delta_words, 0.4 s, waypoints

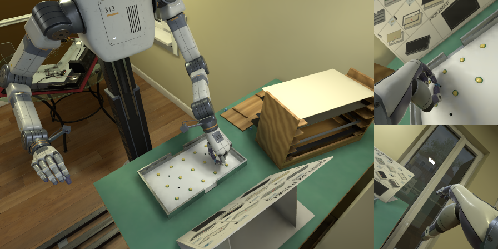R -399 591 418, 56 57 -60, 39 -82 -42, 96, tips 15 -12 123, 21 106 124, 4 106 125, -13 107 122, -28 104 102. L 83 741 586, 0 100 0, -59 0 81, 1, tips 17 -34 106, 19 -56 108, 7 -45 62, -10 -43 56, -22 -42 51. Base. Camera 763, -3 68 74, 100 5 0

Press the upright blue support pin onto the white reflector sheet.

R right 0t500500500r500500500l500500500 L right 2 down 6 close 1t500495497i501505497m500500500r500500500l501500501 B500500500
